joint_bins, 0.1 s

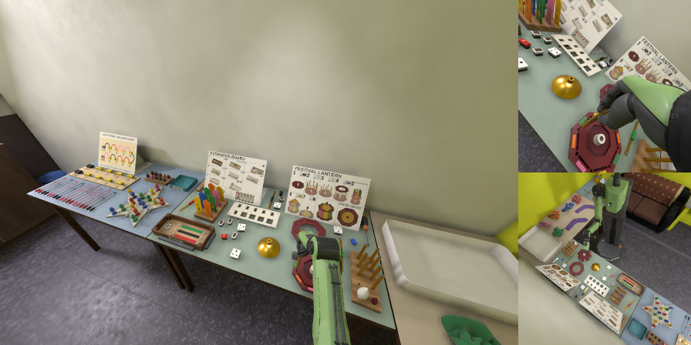R joints 11 -4 105 -79 -7, 533 -123 953, 0 0 -100, 99 11 0, 2, tips 16 38 124, 24 56 125, 7 55 125, -10 43 56. Torso joints 837. Base. Camera 137 10 1609, 81 8 -58, 10 -99 0

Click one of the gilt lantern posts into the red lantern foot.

127 128 126 132 128 0 128 128 128 128 128 128 128 128 128 128 128 128 128 128 128 128
